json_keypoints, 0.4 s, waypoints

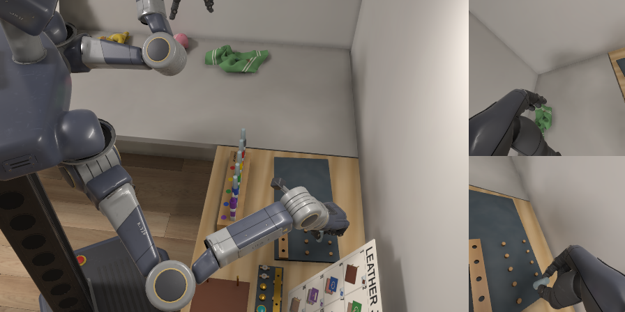R 561 -402 90, 0 0 -100, 98 21 0, 1, tips 15 35 124, 16 58 125, 7 44 64, -10 41 57, -22 41 51. L 478 262 381, 0 0 -100, -100 0 0, 96, tips 15 12 123, 21 -106 124, 4 -106 125, -13 -107 122, -28 -104 102. Base. Camera 97 -908 1041, 28 63 -72, 91 -40 0
{"right": {"points": [560.3, -402.3, 209.9, 550.4, -404.1, 89.9, 570.7, -399.7, 89.9], "thumb": [15.0, 35.3, 124.0], "index": [15.8, 58.3, 125.3], "middle": [6.7, 43.8, 63.5], "ring": [-9.8, 41.1, 56.8], "little": [-21.7, 41.3, 51.3]}, "left": {"points": [477.7, 262.0, 501.4, 419.7, 262.1, 381.4, 535.7, 262.0, 381.4], "thumb": [15.1, 12.0, 123.1], "index": [21.1, -105.7, 124.2], "middle": [4.0, -106.2, 125.3], "ring": [-12.5, -106.9, 121.5], "little": [-28.1, -104.4, 102.2]}, "base": [0.0, 0.0, 0.000]}

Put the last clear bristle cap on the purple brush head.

{"right": {"points": [503.2, -344.0, 258.8, 493.4, -346.0, 138.9, 512.9, -341.6, 138.9], "thumb": [16.8, 46.7, 121.0], "index": [17.7, 48.4, 121.7], "middle": [6.6, 44.2, 63.1], "ring": [-10.7, 43.7, 55.2], "little": [-21.6, 42.2, 50.5]}, "left": {"points": [477.8, 262.5, 501.5, 419.5, 262.7, 381.6, 535.5, 262.7, 381.3]}, "base": [0.3, -0.1, 0.000]}
